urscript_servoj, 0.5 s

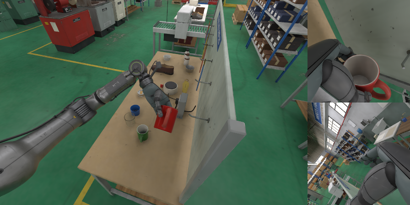R joints 75 1 109 18 -88 100, 694 85 803, 32 95 -5, 95 -32 -2, 114, tips 18 -13 147, 25 124 148, 5 125 149, -15 125 145, -33 123 122. L joints 35 56 85 -73 94 -107, 624 376 440, -28 -95 -16, -64 6 77, 70, tips 18 -12 148, 24 -100 149, 4 -100 149, -15 -93 144, -33 -96 130. Torso joints 874. Camera 415 81 885, 32 63 -71, 89 -45 0
servoj([1.3148, 0.0101, 1.8945, 0.3180, -1.5439, 1.7529]) # right
rq_move(0) # right
set_thumb([0.018, -0.013, 0.147]) # right
set_index([0.025, 0.124, 0.148]) # right
set_middle([0.005, 0.125, 0.149]) # right
set_ring([-0.015, 0.125, 0.145]) # right
set_little([-0.033, 0.123, 0.122]) # right
servoj([0.6033, 0.9697, 1.4757, -1.2799, 1.6485, -1.8608]) # left
rq_move(98) # left
set_thumb([0.018, -0.012, 0.148]) # left
set_index([0.024, -0.100, 0.149]) # left
set_middle([0.004, -0.100, 0.149]) # left
set_ring([-0.015, -0.093, 0.144]) # left
set_little([-0.033, -0.096, 0.130]) # left
set_torso([0.874])

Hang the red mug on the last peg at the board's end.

servoj([1.3166, 0.0081, 1.8960, 0.3172, -1.5460, 1.7526]) # right
servoj([0.7177, 0.8735, 1.3185, -1.2600, 1.7366, -1.7938]) # left
rq_move(132) # left
set_thumb([0.020, -0.047, 0.142]) # left
set_index([0.024, -0.079, 0.146]) # left
set_middle([0.005, -0.088, 0.147]) # left
set_ring([-0.015, -0.089, 0.144]) # left
set_little([-0.033, -0.095, 0.130]) # left
